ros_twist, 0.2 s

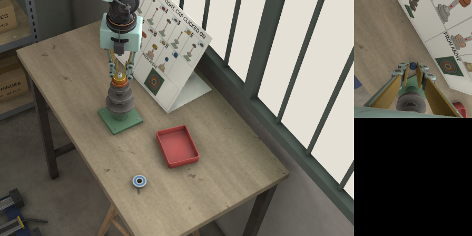R 894 -160 62, -1 0 -100, 80 -60 -1, 21. Camera 309 -1225 1379, 39 49 -78, 84 -54 7

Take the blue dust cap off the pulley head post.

twist: {linear: {x: -0.001, y: 0.001, z: -0.133}, angular: {x: 0.00, y: 0.02, z: -0.37}}
gripper: {position: 0.001}
